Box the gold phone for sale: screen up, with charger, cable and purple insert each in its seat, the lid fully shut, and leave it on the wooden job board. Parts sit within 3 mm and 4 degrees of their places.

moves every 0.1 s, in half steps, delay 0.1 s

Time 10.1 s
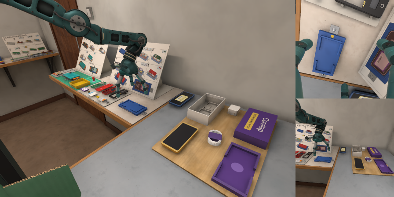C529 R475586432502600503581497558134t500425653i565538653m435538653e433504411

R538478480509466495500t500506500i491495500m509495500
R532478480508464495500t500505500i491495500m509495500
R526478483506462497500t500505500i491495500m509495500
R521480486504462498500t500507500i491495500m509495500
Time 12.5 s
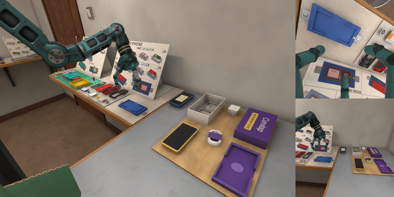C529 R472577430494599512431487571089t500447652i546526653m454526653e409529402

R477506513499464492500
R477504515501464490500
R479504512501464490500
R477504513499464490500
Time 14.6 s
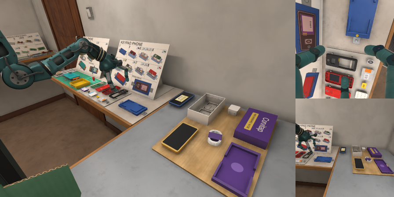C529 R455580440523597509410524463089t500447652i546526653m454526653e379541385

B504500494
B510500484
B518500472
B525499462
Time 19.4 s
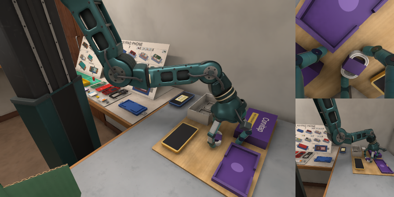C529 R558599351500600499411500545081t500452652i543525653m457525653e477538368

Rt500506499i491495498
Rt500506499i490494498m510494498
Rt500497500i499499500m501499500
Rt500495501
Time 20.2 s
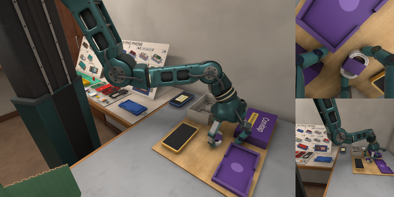C529 R558599351500600499411500545079t500454653i542524653m458524653e477538368

R500458504m504498500
R500440518502504500500i496498500m504498499
R502434536502508500500
R505456560500512500500i495497499m504497499
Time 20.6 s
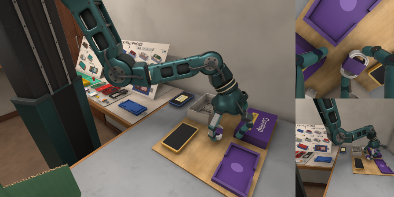C529 R558590353500600500411500546079t500454653i542524653m458524653e477538368

R505484582500516502500
R506500590500520502500m505497499
R506502590500520500500i495497499
R506500586500520500500
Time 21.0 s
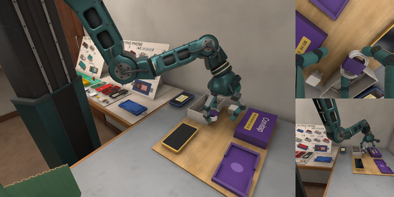C529 R559585369500600500417500556078t500454653i541524652m459524652e479537374

R503500580500518502500
R503500564500514500500i494497500m506497500
R503500544500508500500
R502498520502504500500i494496500
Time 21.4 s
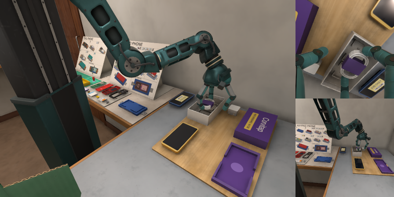C529 R560585386500600499425501567078t500454653i541524652m459524652e484535380

Ri493496499
Rm507496499
hold
Ri493496499
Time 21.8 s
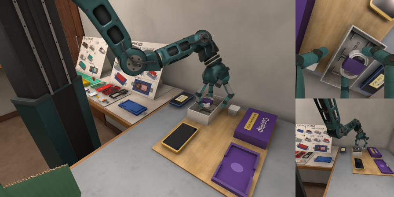C529 R560585389501600500427500568078t500454653i541524653m459524653e484534382

hold
R498504502
R498508504m508496499
R498526502i492496499
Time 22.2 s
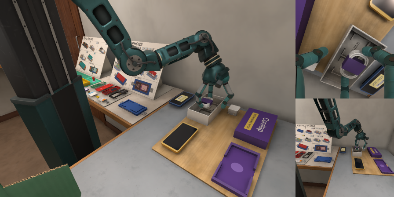C529 R560585389500600500427500568078t500454653i541524653m459524653e484534381

R500544500m508495499
R500544500
R500530500
R500518500i492495498m509495498
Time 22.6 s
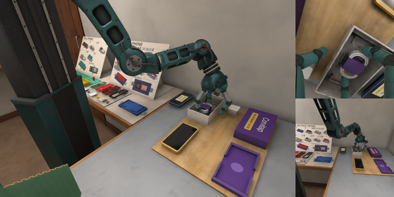C529 R560594389500600500427500568078t500454653i541524653m459524653e484534382

R500510498t500497500i494497499m507496499
R500504498t500494500i497498499m503498499
Rt500495500i498499499
Rm502499499
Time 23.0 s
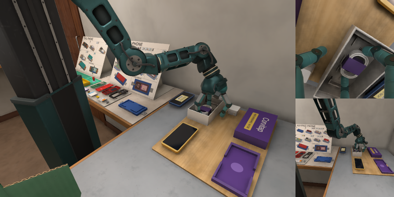C529 R560596389500600500427500568081t500450653i542524652m459524652e484534381

Ri498499499m502499499
Ri499499500m501500500
R500500500498500500500
R502496500489500509500i499500500m500500501
R506492501480500518500t500502500i498499500m502499500
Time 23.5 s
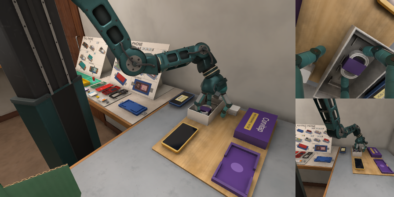C529 R560596389500600499427501568083t500448653i542524652m458524652e484534382

R507490505476500523500i497498500m503498500
R503490506476500523500t500506499i493496499m507496499
R496492504482500516500t500506499i491495499m509495499
R492496503489500509500t500505499m509495499
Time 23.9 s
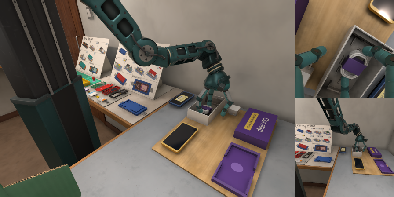C529 R561594389485597483427500568080t500451652i542524652m458524652e495528388

R490498497
R491498493
R493500491500500500500
R495500494
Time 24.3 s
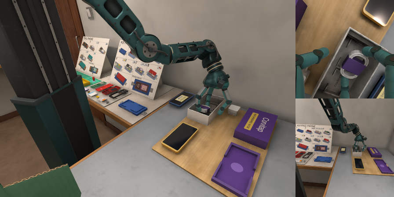C529 R559593389481596478427501568076t500456651i541524652m459524652e496526389

hold
R500500498
hold
hold
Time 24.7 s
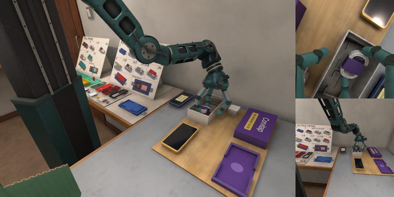C529 R558593388481596478427501568076t500456651i541524652m459524652e495527389

R500500500
hold
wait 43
R502502502509500493500
R502506502516500484500t500499501i495497500m505497500
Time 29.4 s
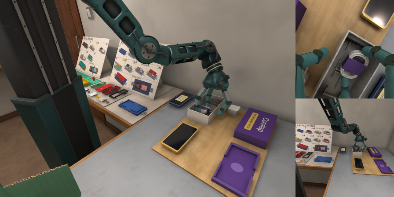C529 R558593388481596478427501568076t500456651i541524652m459524652e496527389

R502508502518500482500t500498501i498499500m502499500
R504506502520500482500i499499500m501499500
R504506502520500482500i498499500
R504506502518500482500t500496500i501501500m499501500
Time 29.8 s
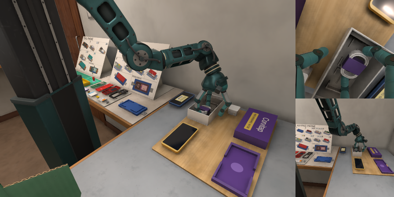C529 R559595389493599492427501568078t500454652i542524652m458524653e488532384

R504504502511500489500t500493500i505503500m495503500
Ri505503500
Rt500496500i505503500
Rm499501500
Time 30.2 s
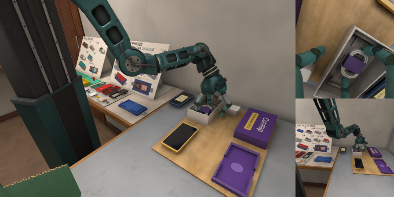C529 R560596389502600500427501568087t500448652i545526652m455526653e483535381

R498500500i503502500
hold
hold
hold
R502496498491500509500t500502500i498499500m502499500
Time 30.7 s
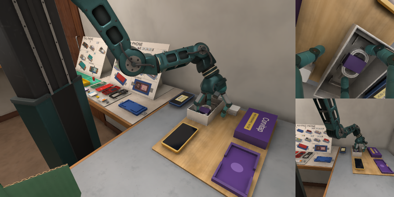C529 R560596389502600500427501568091t500447652i547527652m454527653e483535381

R504492498480500520500t500506500i493496500m507496500
R504490502474500523500t500507499i491495499m509495499
R501490506474500523500t500506499
R497492506482500516500t500503500i498499500m502499500
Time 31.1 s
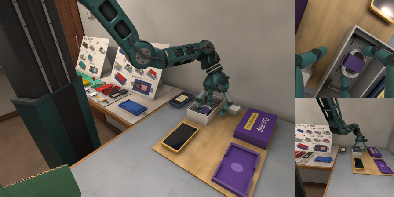C529 R560594389488598485427501568077t500453652i540523652m460523652e491530386

R494496503491500509500t500504501i496498501m503498501
R489500495t500504501
R489500491t500502500i496498500m504497500
R491500491500500500500t500502500i499499500m501499500
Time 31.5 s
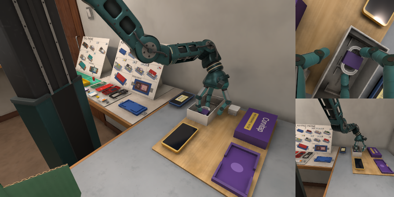C529 R558593389481596479427501568068t500457653i537521653m463521653e496527389

R497500494
R500500498
hold
hold
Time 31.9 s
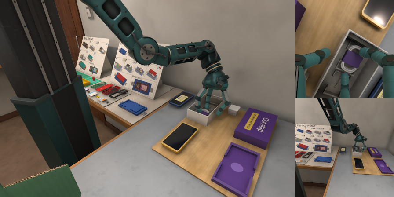C529 R558593388482596479427501568066t500459652i536521652m464521653e495528388

hold
R498488500
R502476500t500503500i498499500m503498500
R514468502502496498500t500505500i496498500m505497500
R527466505506490495500t500505500i496498500
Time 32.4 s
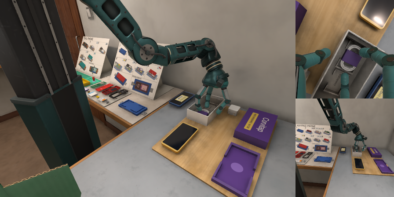C529 R558591388482596479427501568065t500459652i536521652m465520653e494528388

R545478509511482493500t500505500i496498500m504498500
R561494509515476490500t500501500i499499500
R570500510515474490500t500504499i494497499m506496498
R570500512517476490500t500501500i498499500m501500500
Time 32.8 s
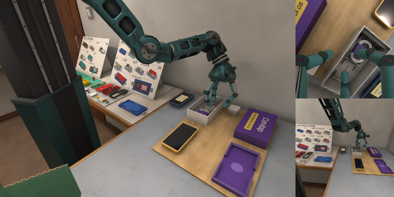C529 R567586390489598484419500558054t500465652i532518652m470517653e497526387

R570498512519476490500t500503499i497498499m503498499
R564500511517476490500t500499501i500500501m498501501
R549500509513482492500
R533500504509488495500
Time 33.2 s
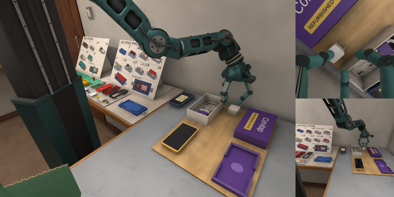C529 R582586393497600496409499542049t500467652i529517652m473516652e505521386

R517500504
R504500502502498498500
hold
hold
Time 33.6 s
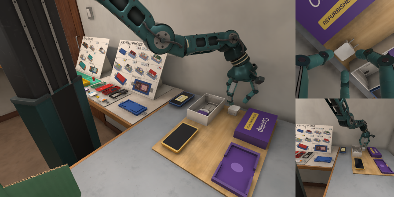C529 R587586394499600500407500537051t500466653i529517653m471517653e507519385

R500524498
R500546498
R500542498
R500528500
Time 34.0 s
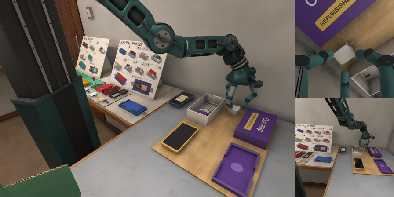C529 R587591393500600500407500537051t500466653i529517653m471517653e508518385

R500518500
R500510500
hold
R498502500
